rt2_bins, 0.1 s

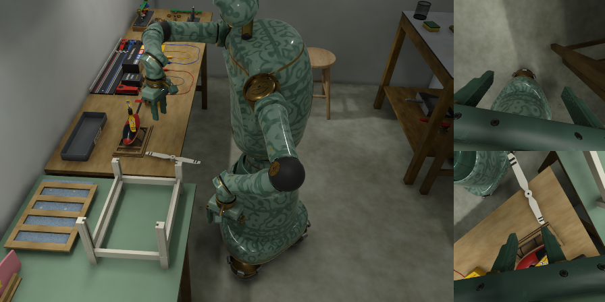R 440 72 954, 0 1 -100, 59 80 0, 38. L 248 381 666, -1 0 -100, 79 -62 -1, 110. Base. Camera 416 1248 1768, -14 -75 -65, -99 17 2

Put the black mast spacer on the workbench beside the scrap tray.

0 144 111 128 128 128 98 167 128 128 128 128 128 128 1 128 128 128
